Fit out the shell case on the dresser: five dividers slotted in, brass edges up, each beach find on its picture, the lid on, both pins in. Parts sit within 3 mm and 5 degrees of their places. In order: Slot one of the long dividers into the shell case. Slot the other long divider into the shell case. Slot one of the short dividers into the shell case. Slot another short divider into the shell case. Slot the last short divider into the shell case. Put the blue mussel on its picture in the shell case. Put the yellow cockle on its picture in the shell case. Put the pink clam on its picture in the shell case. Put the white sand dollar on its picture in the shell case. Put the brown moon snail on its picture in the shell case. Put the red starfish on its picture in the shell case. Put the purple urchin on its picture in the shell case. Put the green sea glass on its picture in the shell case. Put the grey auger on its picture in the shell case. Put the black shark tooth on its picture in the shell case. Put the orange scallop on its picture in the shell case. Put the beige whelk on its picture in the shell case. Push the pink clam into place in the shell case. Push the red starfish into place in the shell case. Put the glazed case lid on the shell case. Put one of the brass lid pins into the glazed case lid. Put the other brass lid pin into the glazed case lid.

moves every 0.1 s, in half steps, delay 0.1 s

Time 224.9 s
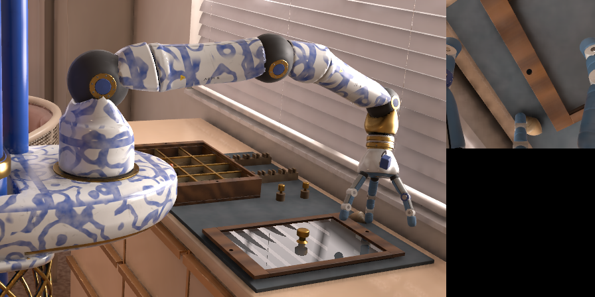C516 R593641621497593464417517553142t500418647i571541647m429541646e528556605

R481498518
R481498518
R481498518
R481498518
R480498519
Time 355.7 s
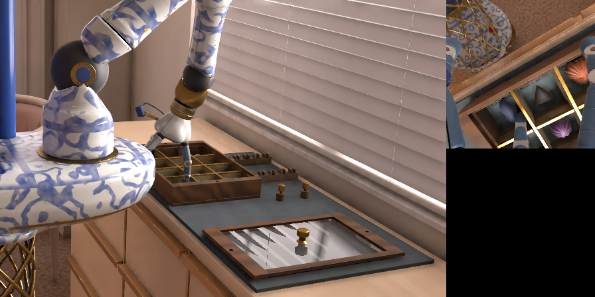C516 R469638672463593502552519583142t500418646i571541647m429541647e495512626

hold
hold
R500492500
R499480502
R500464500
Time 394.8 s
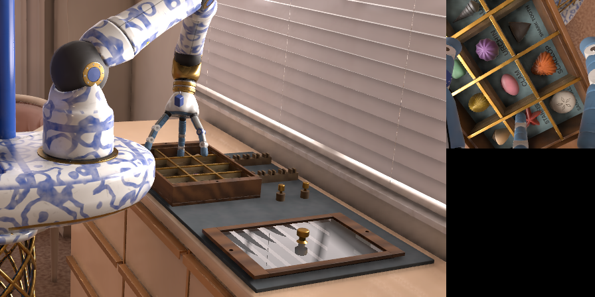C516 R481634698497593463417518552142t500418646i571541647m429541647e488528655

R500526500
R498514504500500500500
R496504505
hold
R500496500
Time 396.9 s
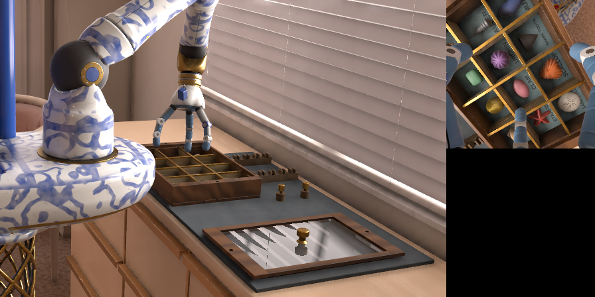C516 R486627692497594466421519558122t500431647i560535647m440535647e489521647

R546502435507518494500t500505500i490494500m510494500
R548502434505518494500t500506500i490494500m510494500
R548502434505520494500t500507500i490494500m510495500
R548502436507520494500t500508500i490494500m510494500
R546502435507518494500t500508500i490494500m510494500
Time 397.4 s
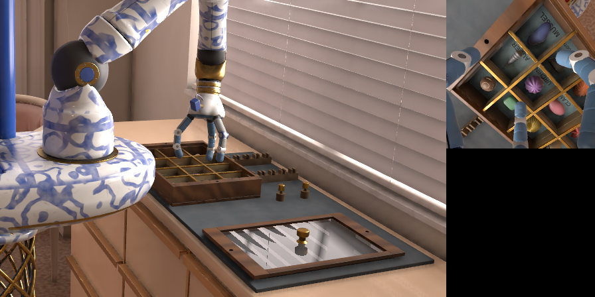C516 R498628675497596472434519572095t500440647i546527647m454526647e492513633

R547502433505518494500t500508500i490494500m510494500
R548500434505520494500t500508500i490494500m510494500
R548502434507520494500t500509500i489494500m511494500
R547502433506520496500t500511500i489494500m511494500e507490448
R547502433506520496500t500512500i495497500m505497500
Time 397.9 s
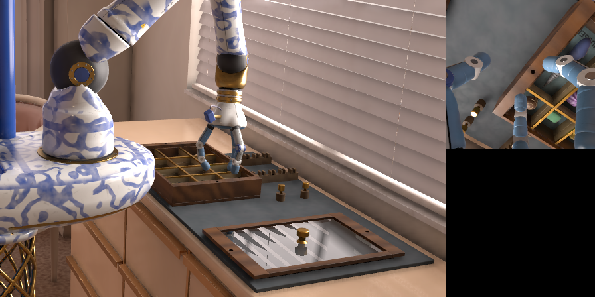C516 R511629657498598479449517584065t500453647i532518647m468518647e493507620

R548502434506518496500t500512500i495497500m505497500
R548502436506518496500t500513500
R548502436506520496500t500502499i495497498m505497498
R547504433507520494500t500504498i491495497m509495497
R547504433506520496500t500503500i499500500m501500500
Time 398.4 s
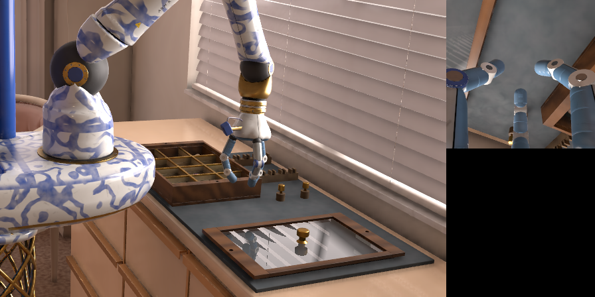C516 R525630640498599486466513593041t500470647i524514647m476514647e494506607

R546502435506520496500t500505500i498499500m502499500
R548502436506520496500t500507499i496498499m504498499
R547502433506520496500t500501501i503501501m497501501
R547504433505520498500t500500501m496502501
R548504436505518498500t500498501
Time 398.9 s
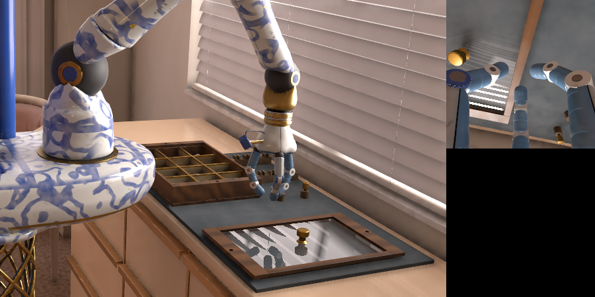C516 R538631622499600492485507599029t500475646i518511645m482511645e495507595

R548502436506518496500
R545502437506520496500
R540502443505518498500
R532506455504514500500
R519512474503508499500
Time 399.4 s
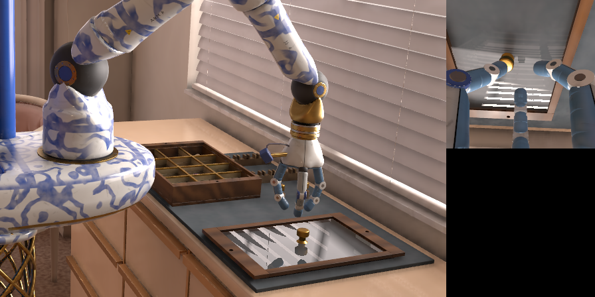C516 R550632605499600498503502600037t500473647i523513647m477513647e498512583

R508516488e509514486
R504512497
R500504500
hold
hold
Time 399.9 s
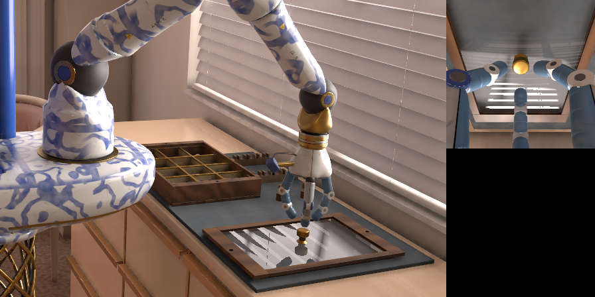C516 R553635601499600500506500600038t500473647i523513647m477513647e500515580

hold
hold
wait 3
R499518502
R499536502
R500538500
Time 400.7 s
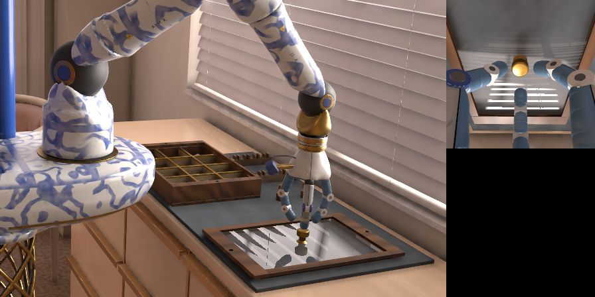C516 R553637602499600500506500600038t500473647i523513647m477513647e500516580

R500534500
R498520499
hold
hold
hold
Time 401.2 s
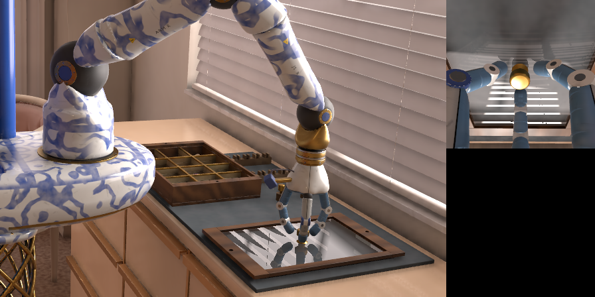C516 R553643601499600500506500600038t500473647i523513647m477513647e503520581

Rt500505500i495498500m504498500
hold
Rt500505500i495497500m504498500
Rt500505500i495497500m504497500
Rt500505500i495497500m504497500
Rt500505500i495497500m504497500
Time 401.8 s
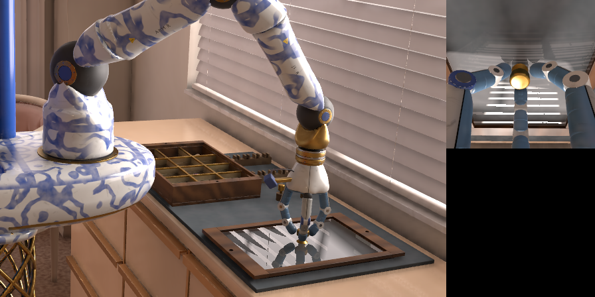C516 R553643601500600500506500600027t500479647i518511647m481511647e503519581

Rt500501500i495497500m501500500
R500500500t500502499i498499499m502499499
Rt500513494i485491491m516491491
Rt500521488i475486482m526485483
Rt500522488i475485482m527484482
hold
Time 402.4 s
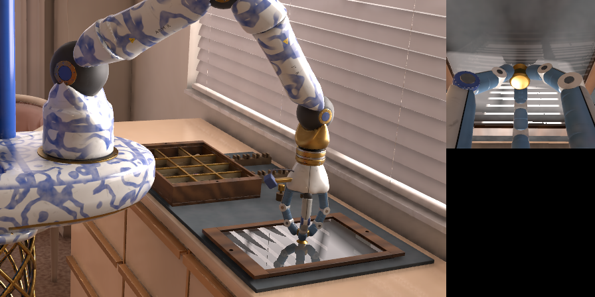C516 R553643601499600500506500600019t500483646i514508646m484510646e503520581

Rt500520489m525484483
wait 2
R500486500
R500468500
R500446500t500523487i473484479m528482480
R499432502502502501500t500521488i474485481m526483482
R492434516502510501500t500524486i471483478m529481478
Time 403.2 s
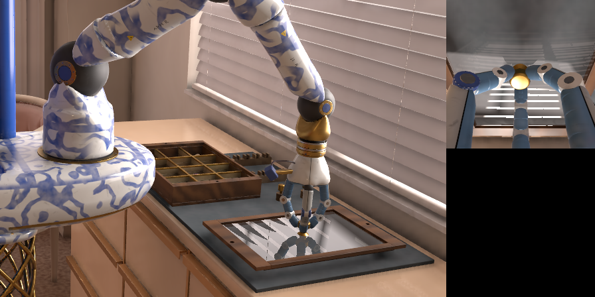C516 R553637601500600500506500600018t500483646i513508646m484510646e500516580

R482446534500520500500t500527484i469482475m532480475
R468470560500534500500t500528483i468481473m533479473
R455488583500548500500
R451496592500554500500
R450498593500556500500
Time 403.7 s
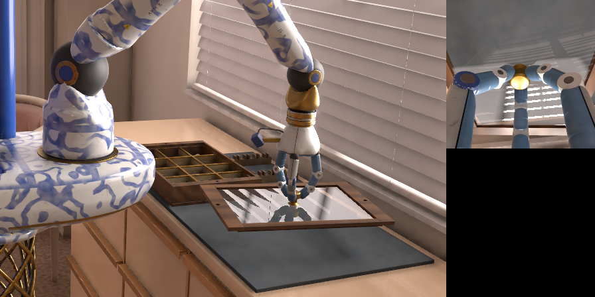C516 R546626614500600500531500595018t500483646i513508646m484510646e494506589

R450498593502554501500
R451496592502554501500
R449496591501554503500
R450496593500554500500
R451498592500554500500
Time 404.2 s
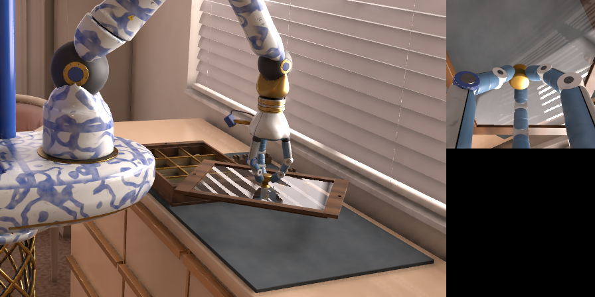C516 R532626639500600500574500567018t500483646i513508646m484510646e489502608

R451496592502556501500e480500557
R451496592502556501500e478502556
R449496591500554500500e474502561
R447498590500548500500
R446498587500542500500
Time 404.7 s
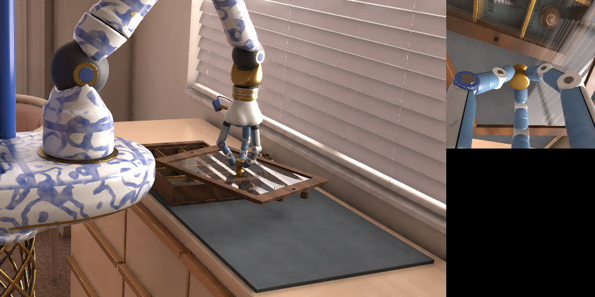C516 R518626665500600500598501521018t500483646i513508646m484510646e483501626

R445496580502532501500
R443496575503520499500
R441496570501510498500i468482474m533478473
R437498568500504500500
R437498563
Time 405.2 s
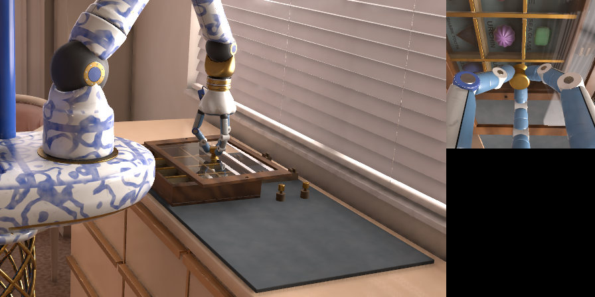C516 R502626686500600500600500495018t500483646i513508646m484510646e474503640

R442498559
R458506542
R476512522
R492508507
hold
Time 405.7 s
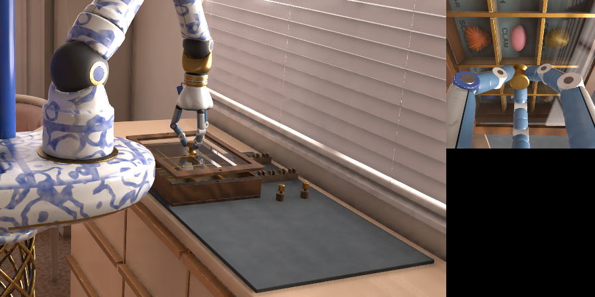C516 R489627699500600500600500494018t500483646i513508646m484509646e469505648

hold
hold
R498506499499500502500
R496514500496500503500
R497510501
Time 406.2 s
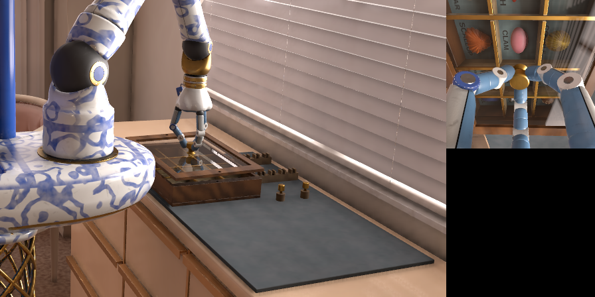C516 R489629699499600500600501494018t500483646i513508646m484509646e469506649

hold
R499502497
R500508500
R500510500
R500508500
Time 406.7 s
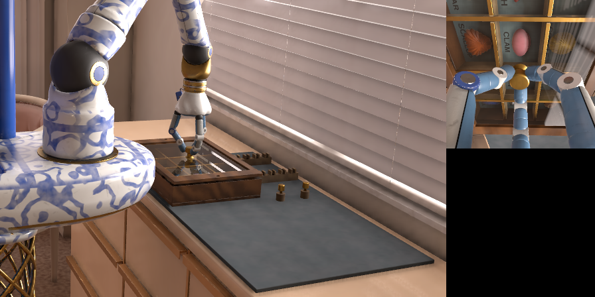C516 R489631700498600498600502494018t500483646i513508646m484509646e470508651

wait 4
Rt500522488i475485482m526482481
Rt500508496i491495495m510493495
Rt500499500i501500500m500500501
Rt500499500i501501500m499501500
Rt500498500i501501500m499501500
Ri501501499m498501499
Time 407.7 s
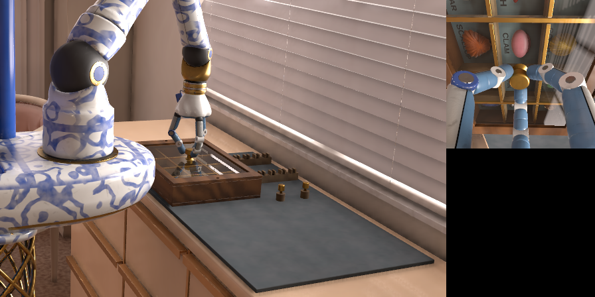C516 R489632700498600498600501494022t500481646i515509646m482511647e470508651

Rt500495500i506503500m496502500
Rt500494500i507504500m495502500
Rt500496500i506503501m497502500
Rm499500500
Rm501500500
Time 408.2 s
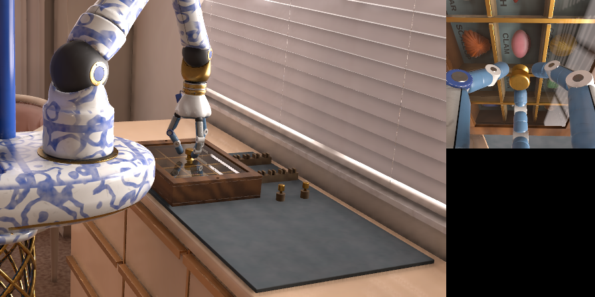C516 R489633700498600498600501494034t500475646i521513647m478513647e470509651

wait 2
R504480497
R512462493503498499500t500502500i498498500m502499500
R548470474503494499500t500503499i496497498m504498498
R587488457503490499500t500512496i484491493m515491493
R608498449500486500500t500501500i499500500m501499500
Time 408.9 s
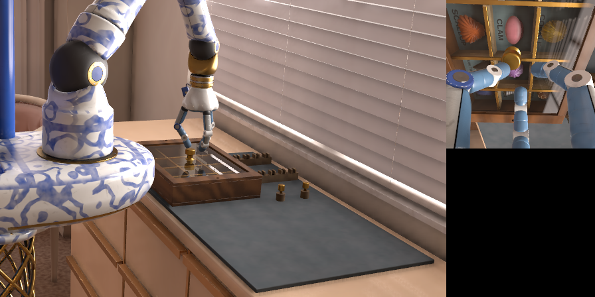C516 R496627696499600500600501497029t500477646i519511646m481511646e471505647

R609500445500486500500t500509497i489494495m511493495
R610502443500486500500t500496503i506503504m495503504
R611502442500486500500t500504499i495497498m505497498e559522459
R610500443498486499500t500495503i507504504m493504504e556526460
R609502445499486497500t500497501
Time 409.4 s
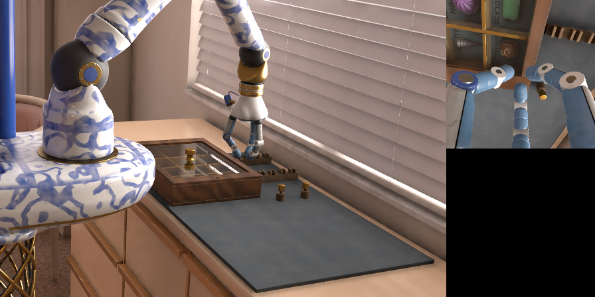C516 R526627681498600500599502511015t500483645i513507644m487507644e486509636

R598508451501488498500
R579514459500490500500
R544526476
R515536492
R503524499
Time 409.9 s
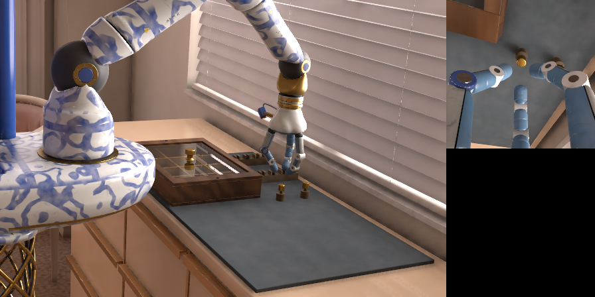C516 R546632671498600500598502519026t500479647i518510647m482510647e499518629

R500508500501500498500
hold
hold
R498516504
R496532503
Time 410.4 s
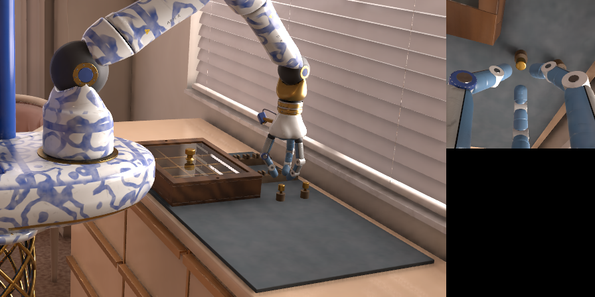C516 R547634671499600500598501519026t500479647i518510647m482510647e500520630

R499536502
R497532501
R499520502
hold
hold
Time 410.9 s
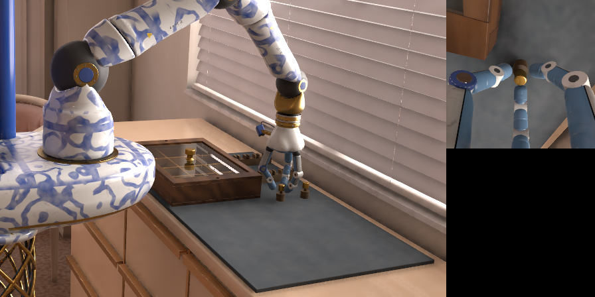C516 R546642671499600500598501519026t500479647i518510647m482510647e502524632

Rt500503500i497498500m503499500
Rt500505500i495497500m505497500
hold
Rt500505500i495497500m505497500
Rt500505500i495497500m505497500
Rt500505500i495497500m505497500
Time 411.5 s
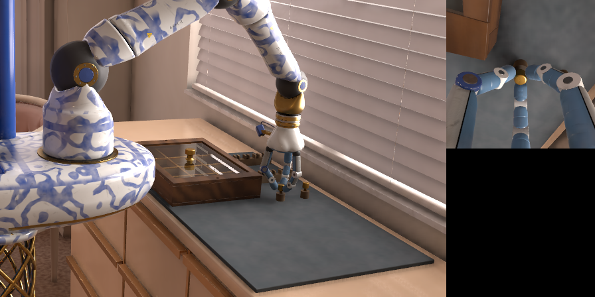C516 R546642671499600500598501519014t500485647i513508647m487508647e502524632

Rt500501499i497498498m503498498
Rt500505497i492495495m508495495
Rt500509494i487492491m513493491
Rt500511494i486492491m514492491
Rm513493492
